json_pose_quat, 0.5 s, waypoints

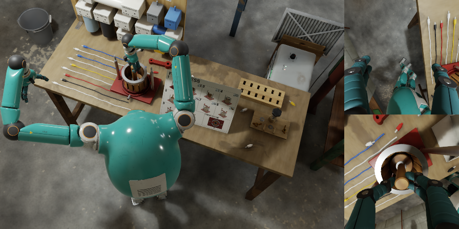R 470 -42 200, -2 -2 -100, -89 -46 3, 17, tips 0 -19 145, 12 15 147, -12 15 146. L 361 469 315, 1 0 -100, 64 -77 1, 126, tips 0 75 145, 12 -74 147, -12 -74 147. Base. Camera -609 12 1771, 42 -12 -90, -22 -98 3
{"right": {"position": [0.470, -0.042, 0.200], "rotation": [0.015, 0.853, -0.521, -0.005], "gripper": 0.017, "thumb": [0.000, -0.019, 0.145], "index": [0.012, 0.015, 0.147], "middle": [-0.012, 0.015, 0.146]}, "left": {"position": [0.361, 0.469, 0.315], "rotation": [0.003, 0.940, 0.342, 0.006], "gripper": 0.126, "thumb": [0.000, 0.075, 0.145], "index": [0.012, -0.074, 0.147], "middle": [-0.012, -0.074, 0.147]}, "base": [0.000, 0.000, 0.000]}

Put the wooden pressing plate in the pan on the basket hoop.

{"right": {"position": [0.469, -0.042, 0.178], "gripper": 0.002, "thumb": [0.000, 0.008, 0.133], "index": [0.012, -0.009, 0.135], "middle": [-0.012, -0.007, 0.136]}}
